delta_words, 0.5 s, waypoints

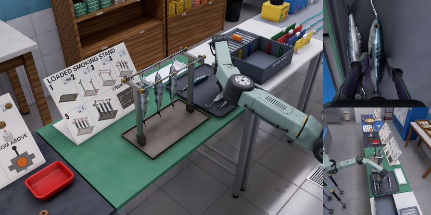R 285 919 1311, 15 98 -15, -68 21 70, 39. Base. Camera 947, -2 61 79, 100 2 0

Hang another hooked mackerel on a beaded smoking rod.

R right 40 up 99 near 23 tipnear 9 ccw 30 tipright 7 close 5 B500500500
